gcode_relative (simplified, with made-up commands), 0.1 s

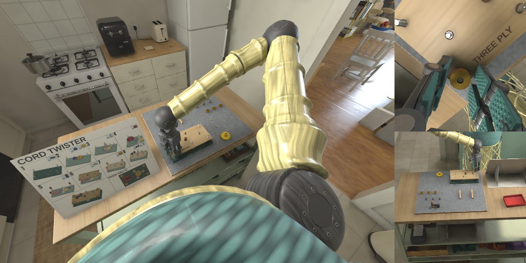R 492 -176 990, 0 0 -100, -92 -39 0, 36. Base. Head -36 50. Camera 113 -46 1594, 52 -38 -76, -59 -81 0

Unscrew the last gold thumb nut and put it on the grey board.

G91 G1 X0.4 Y0.2 Z0.3 A0.0 B0.0 C0.0 S0.0
